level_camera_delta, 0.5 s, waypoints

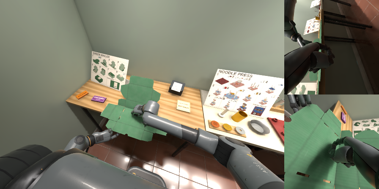R -15 635 375, 14 97 17, -87 4 49, 0, tips 36 77 94, 30 110 121, 6 40 65, -13 38 60. L -231 687 264, 4 73 68, -99 13 -8, 0, tips 35 -78 94, 30 -111 121, 6 -40 65, -13 -38 60. Head 18 47. Camera 1453, 0 73 68, 100 0 0

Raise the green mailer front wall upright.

R502509499500500499500t500500500i500499500m500500501r500500500 L504440513490509505500i500500500m500500500r500500500
